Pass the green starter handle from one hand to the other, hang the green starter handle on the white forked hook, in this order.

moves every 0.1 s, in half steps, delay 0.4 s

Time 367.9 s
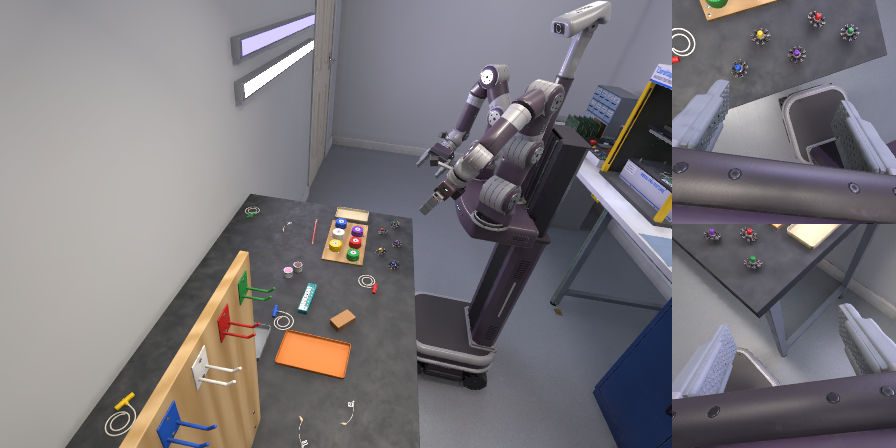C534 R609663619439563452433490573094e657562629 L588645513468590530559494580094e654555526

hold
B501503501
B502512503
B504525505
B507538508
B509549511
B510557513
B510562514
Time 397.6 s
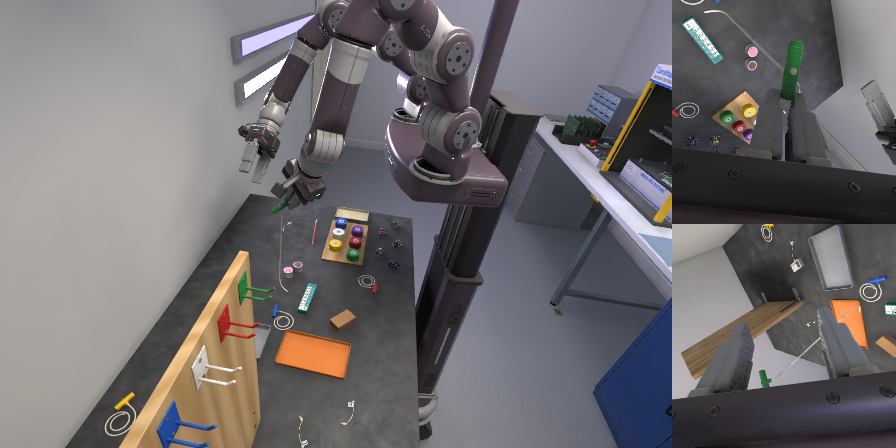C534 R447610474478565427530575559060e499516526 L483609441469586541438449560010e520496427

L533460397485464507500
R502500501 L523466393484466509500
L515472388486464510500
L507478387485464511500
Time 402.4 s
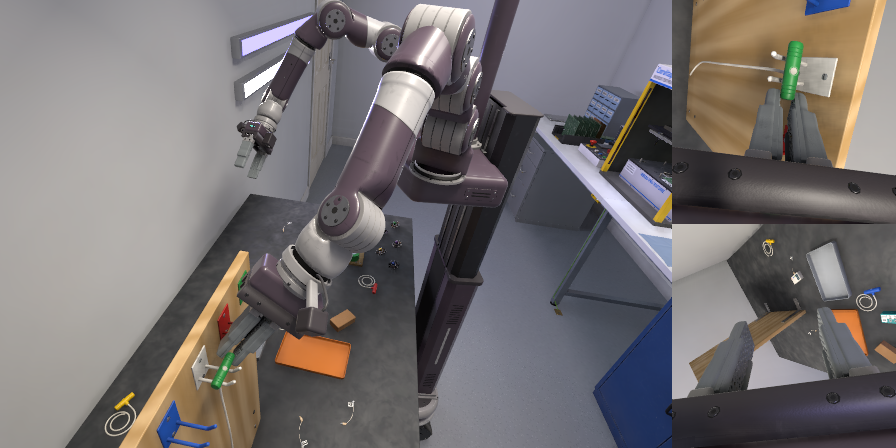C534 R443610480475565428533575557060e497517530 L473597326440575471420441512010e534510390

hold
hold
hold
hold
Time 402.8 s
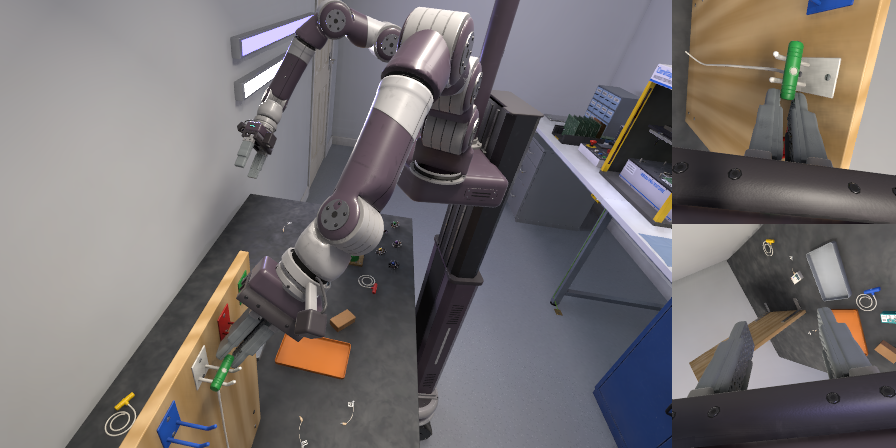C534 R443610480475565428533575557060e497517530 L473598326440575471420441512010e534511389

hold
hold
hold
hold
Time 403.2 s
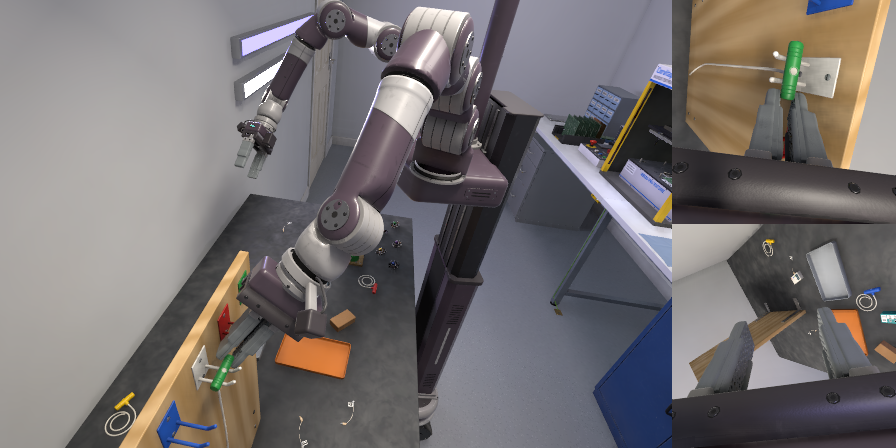C534 R443610480475565428533575557060e497517530 L473598326440575471420441512010e534511390

hold
hold
hold
hold
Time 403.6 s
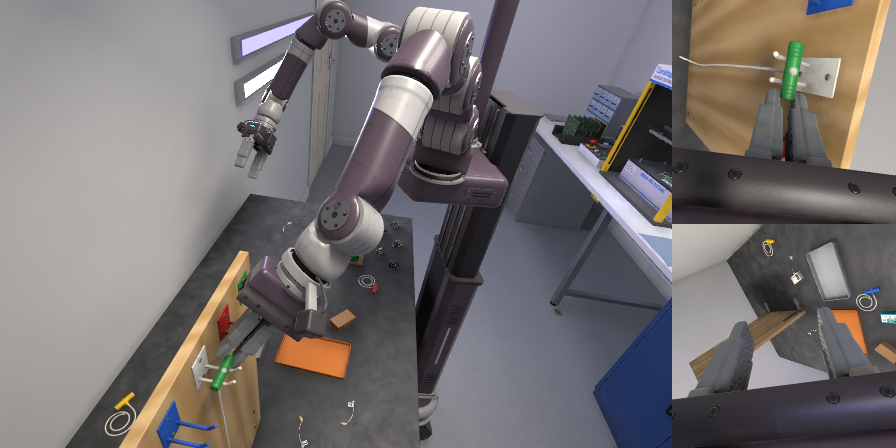C534 R443610480475565428533575557060e497517530 L473598326440575471420441512010e534511390

hold
hold
hold
hold
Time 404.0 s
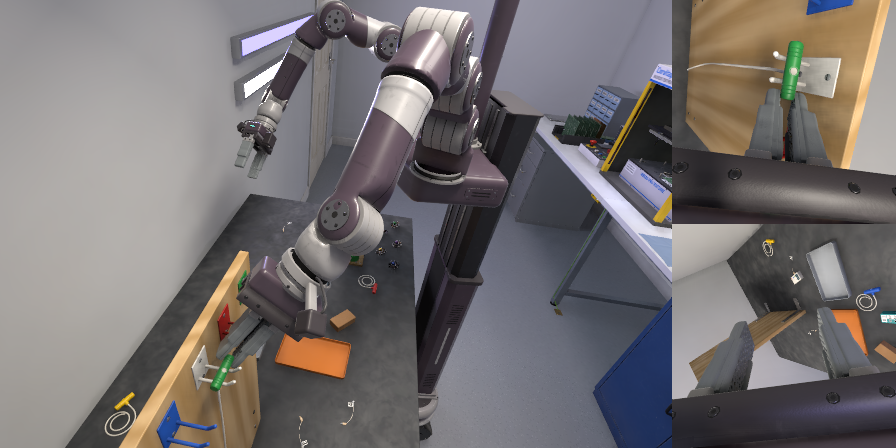C534 R443610480475565428533575557060e497517530 L473598326440575471420441512010e534511390

hold
hold
hold
hold
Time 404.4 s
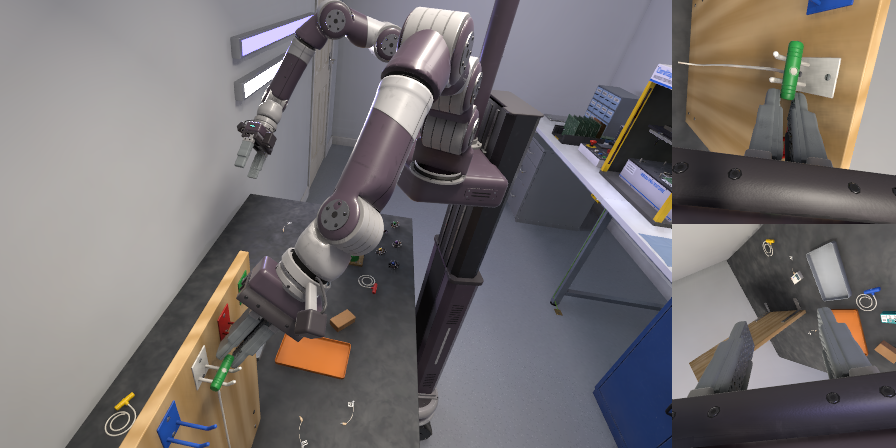C534 R443610480475565428533575557060e497517530 L473598326440575471420441512010e534511390

hold
hold
hold
hold
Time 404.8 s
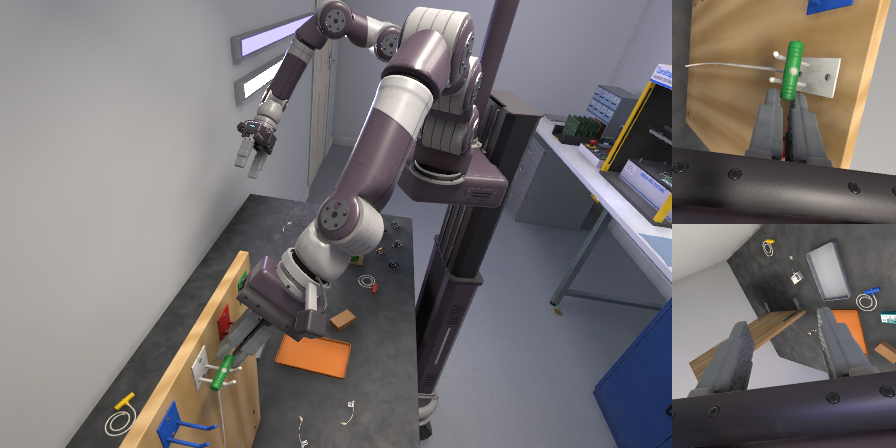C534 R443610480475565428533575557060e497517530 L473598326440575471420441512010e534511389

hold
hold
hold
L503500503502500501512
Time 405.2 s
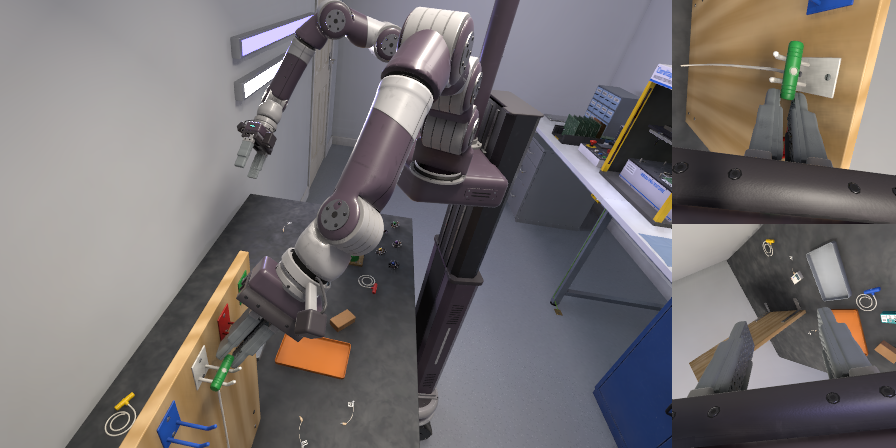C534 R443610480475565428533575557060e497517530 L473598326440575471420441512010e534511389

hold
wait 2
L505496504
L509488505
L517480506
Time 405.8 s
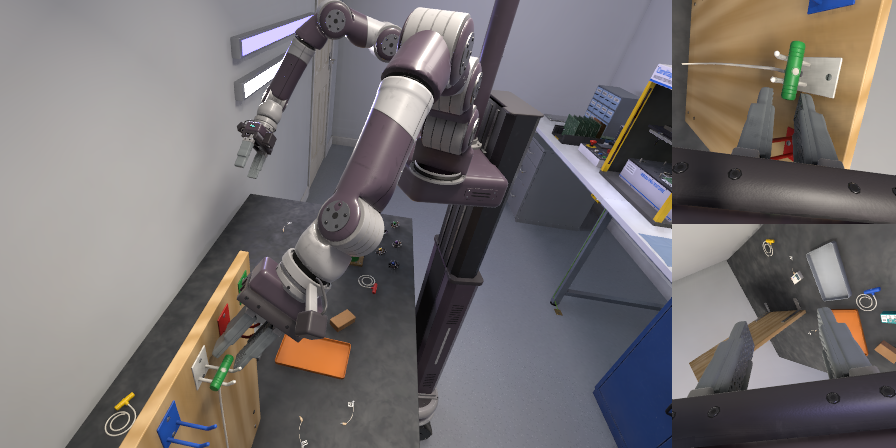C534 R443610480475565428533575557060e497517530 L473598326440575471420441512022e534511389

L525472507
L532468506
L541462505
L550458504500500500538
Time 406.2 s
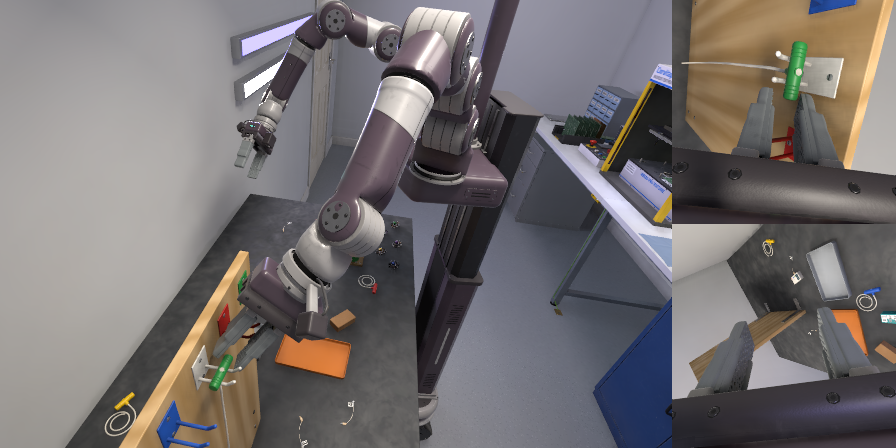C534 R443610480475565428533575557060e497517530 L474597326440575471420441512022e534510390

L554454503
L555454502
L548460503
L537470503
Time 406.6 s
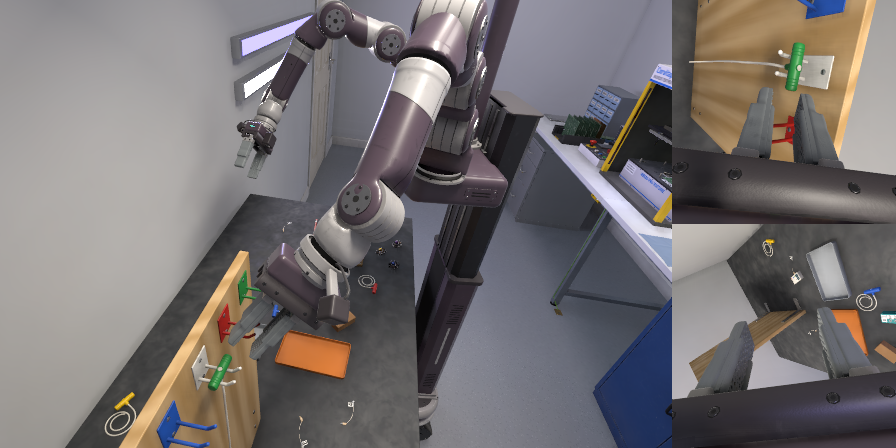C534 R443610480475565428533575557060e497517530 L479591327440575471421440512022e539505392

L523484502
L510494502
hold
hold
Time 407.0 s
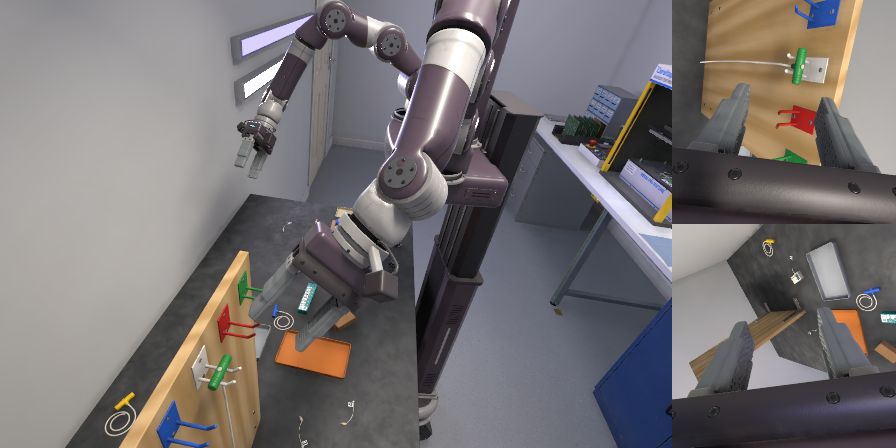C534 R443610480475565428533575557060e497517530 L490583327440574471421440512060e545498395

hold
hold
hold
hold
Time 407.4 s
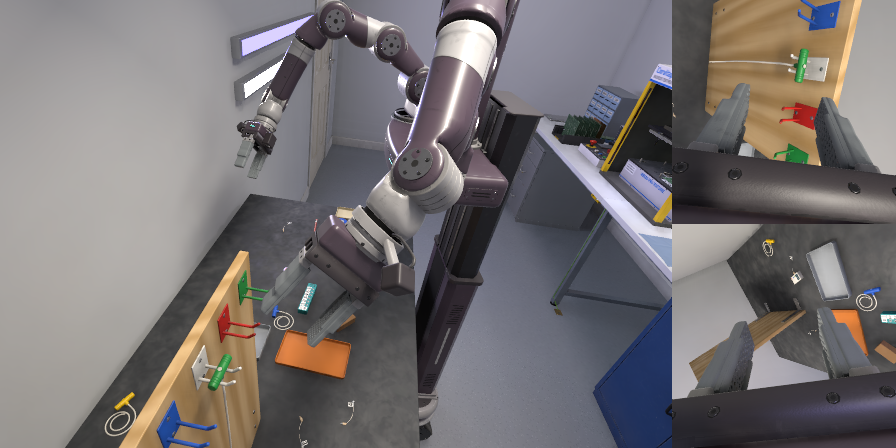C534 R443610480475565428533575557060e497517530 L492581327440575471421440512060e547497396

hold
hold
hold
hold
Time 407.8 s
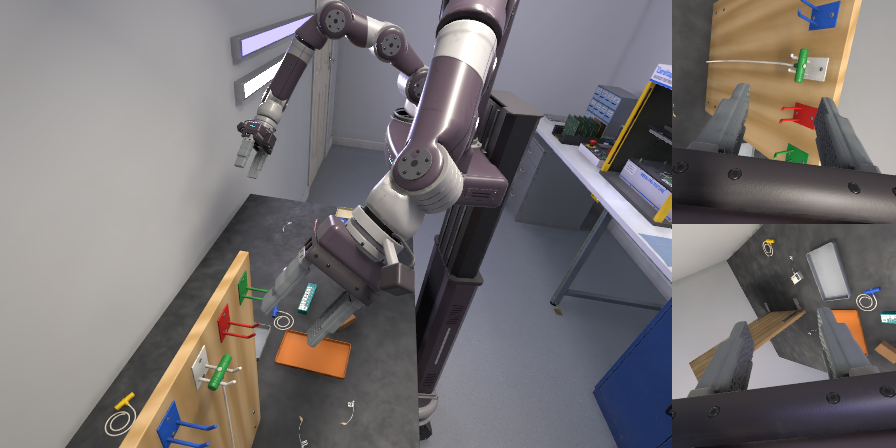C534 R443610480475565428533575557060e497517530 L492581327440575471421440512060e547497396

hold
hold
hold
hold
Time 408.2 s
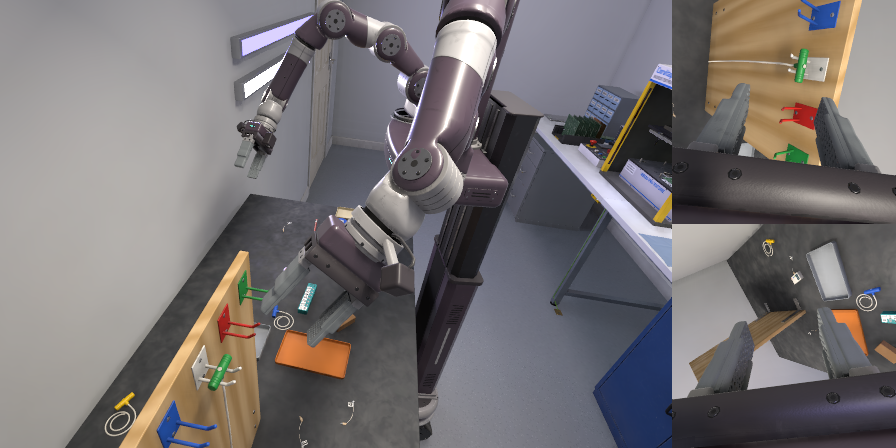C534 R443610480475565428533575557060e497517530 L492581327440575471420440512060e547497396

hold
hold
hold
hold
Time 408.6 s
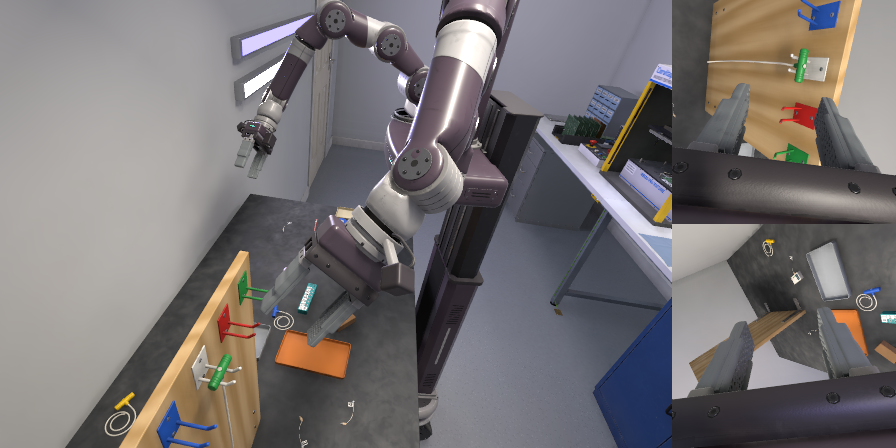C534 R443610480475565428533575557060e497517530 L492581327440575471421440512060e547497396

hold
hold
hold
hold
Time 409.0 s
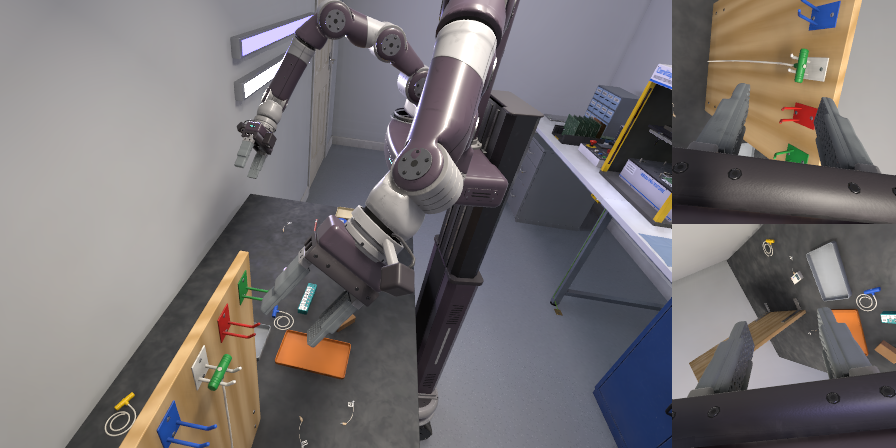C534 R443610480475565428533575557060e497517530 L492581327440575471421440512060e547497396

hold
hold
hold
hold
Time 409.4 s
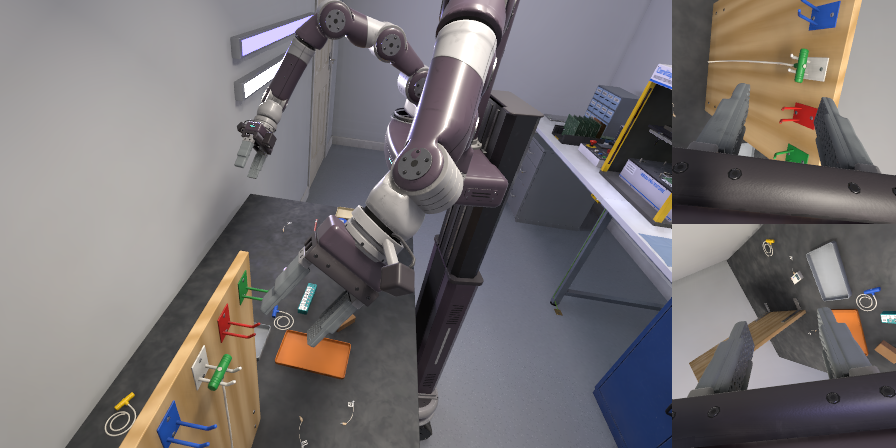C534 R443610480475565428533575557060e497517530 L492581327440575471421440512060e547497396

done
